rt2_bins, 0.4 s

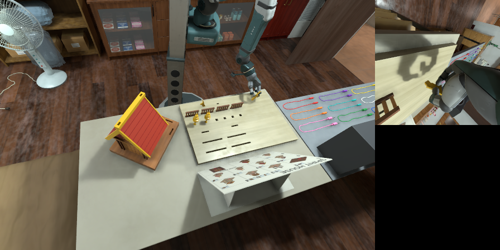R 392 -363 873, 10 -91 -40, 85 28 -44, 3, tips 18 33 107, 18 57 108, 6 44 65. Base. Camera -44 -1061 1588, 5 55 -84, 100 4 8

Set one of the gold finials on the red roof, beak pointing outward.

0 128 128 128 128 128 128 255 128 128 128 128 128 128 128 128 128 80 128 130
